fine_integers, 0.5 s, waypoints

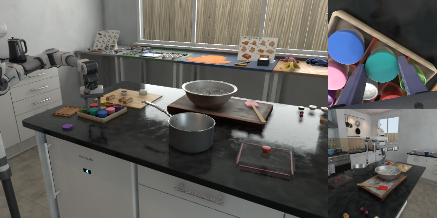R 537 -323 51, 8 7 -99, -68 73 0, 47. Base. Camera -433 -1302 557, 81 47 -36, 50 -87 0
53729,-32337,5076,-11215,28320,529,4734,0,0,0

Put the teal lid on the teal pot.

54109,-32026,4715,-11204,28351,510,3781,-5,14,-1
